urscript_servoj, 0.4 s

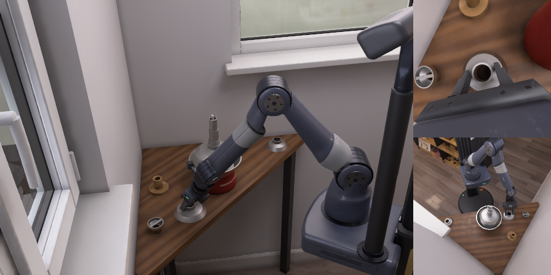R joints -26 48 90 -47 24 78, 577 176 39, 49 -10 -87, -20 -98 0, 55. Torso joints 542. Camera -154 1199 1102, 45 -72 -53, -87 -49 -6
servoj([-0.4510, 0.8353, 1.5770, -0.8264, 0.4222, 1.3682])
rq_move(128)
set_torso([0.542])

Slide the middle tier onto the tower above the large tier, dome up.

servoj([-0.4517, 0.8347, 1.5755, -0.8222, 0.4254, 1.3633])
rq_move(232)
